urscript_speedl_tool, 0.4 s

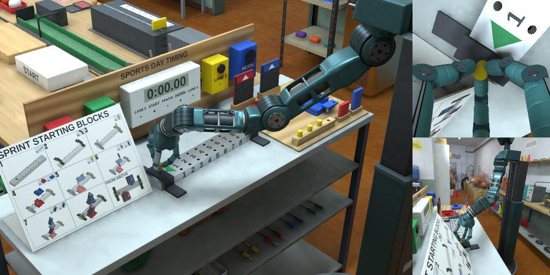R -153 1060 1548, -17 98 13, 69 21 -69, 14, tips 0 -16 150, 13 7 150, -12 7 150. Base. Camera 1132, 0 53 85, 100 0 0

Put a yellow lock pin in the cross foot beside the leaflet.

speedl(in_tool([0.001, 0.007, 0.031, 0.00, 0.00, 0.00]), a=5)
rq_move(255)
set_thumb([0.000, 0.000, 0.000])
set_index([0.000, 0.000, 0.000])
set_middle([0.000, 0.000, 0.000])
set_base([0.000, 0.000, 0.000])
